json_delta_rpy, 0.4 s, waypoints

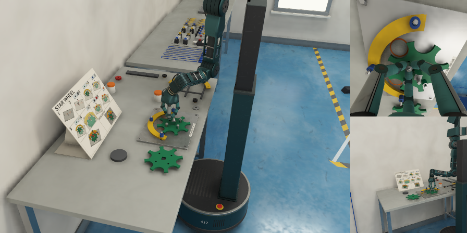R 248 224 60, 0 0 -100, -93 36 -1, 9, tips 0 -13 152, 12 7 152, -11 6 152. Base. Camera -112 1664 1053, 19 -81 -56, -97 -24 2

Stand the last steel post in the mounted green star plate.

{"arm": {"position": {"x": 0.6, "y": 1.1, "z": -5.7}, "rotation": {"roll": 0.1, "pitch": 0.2, "yaw": -0.3}, "grip": 0.00, "thumb": {"thumb_x": 0.0, "thumb_y": 15.4, "thumb_z": -8.2}, "index": {"index_x": -20.6, "index_y": -11.8, "index_z": -13.5}, "middle": {"middle_x": 20.5, "middle_y": -11.7, "middle_z": -14.4}}}
